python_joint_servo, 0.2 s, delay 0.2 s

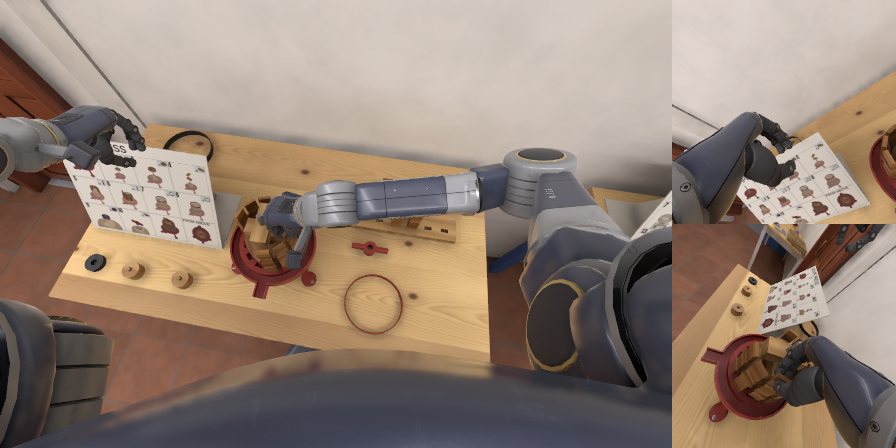R joints 23 57 -107 102 32 -49 37, 361 84 237, 2 3 -100, 51 86 3, 5, tips 15 36 124, 23 56 125, 7 56 125, -10 43 56, -22 42 51. L joints 91 77 -89 111 71 -49 10, 473 340 408, 17 -3 -98, -96 20 -18, 17, tips 15 -31 124, 23 -62 126, 7 -63 125, -10 -40 66, -21 -40 59. Torso joints 805. Base. Head -5 65. Camera 93 -4 844, 42 -4 -91, -9 -100 0
right.servo_j([0.401, 0.998, -1.867, 1.779, 0.552, -0.860, 0.640])
right.gripper.move(0.005)
right.move_thumb(0.015, 0.036, 0.124)
right.move_index(0.023, 0.056, 0.125)
right.move_middle(0.007, 0.056, 0.125)
right.move_ring(-0.010, 0.043, 0.056)
right.move_little(-0.022, 0.042, 0.051)
left.servo_j([1.592, 1.346, -1.549, 1.945, 1.238, -0.857, 0.172])
left.gripper.move(0.017)
left.move_thumb(0.015, -0.031, 0.124)
left.move_index(0.023, -0.062, 0.126)
left.move_middle(0.007, -0.063, 0.125)
left.move_ring(-0.010, -0.040, 0.066)
left.move_little(-0.021, -0.040, 0.059)
torso.move(0.805)
base.move(0.000, 0.000, 0.000)
head.move(-0.089, 1.135)

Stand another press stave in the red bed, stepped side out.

right.servo_j([0.409, 1.021, -1.884, 1.766, 0.611, -0.813, 0.582])
right.gripper.move(0.000)
right.move_thumb(0.017, 0.055, 0.116)
right.move_index(0.022, 0.047, 0.121)
right.move_middle(0.006, 0.045, 0.119)
left.move_thumb(0.015, -0.030, 0.124)
left.move_index(0.023, -0.063, 0.126)
